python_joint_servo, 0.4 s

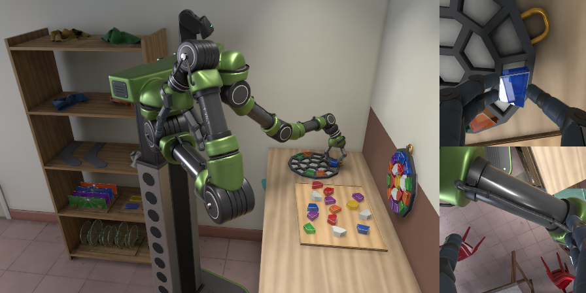R joints 29 79 129 20 115 -14, 232 -342 1447, 0 0 -100, 100 0 0, 126, tips 0 -75 146, 12 74 147, -12 74 147. L joints 64 42 48 36 -71 115, 429 782 867, 0 0 -100, 100 8 0, 30, tips 0 24 145, 12 -23 146, -12 -23 147. Torso joints 644. Base. Camera 754 -1014 1855, -45 76 -46, 87 50 -2
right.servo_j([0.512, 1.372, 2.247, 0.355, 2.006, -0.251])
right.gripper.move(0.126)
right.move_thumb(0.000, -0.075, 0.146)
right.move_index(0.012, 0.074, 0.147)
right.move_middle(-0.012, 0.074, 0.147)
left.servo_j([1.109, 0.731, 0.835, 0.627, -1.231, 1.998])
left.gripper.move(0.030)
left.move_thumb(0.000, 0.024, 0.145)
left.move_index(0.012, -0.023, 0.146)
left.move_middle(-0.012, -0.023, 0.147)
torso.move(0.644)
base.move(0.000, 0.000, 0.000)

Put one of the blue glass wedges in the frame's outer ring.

left.servo_j([1.109, 0.730, 0.836, 0.620, -1.221, 2.010])
left.gripper.move(0.015)
left.move_thumb(0.000, 0.015, 0.142)
left.move_index(0.012, -0.015, 0.144)
left.move_middle(-0.012, -0.016, 0.145)
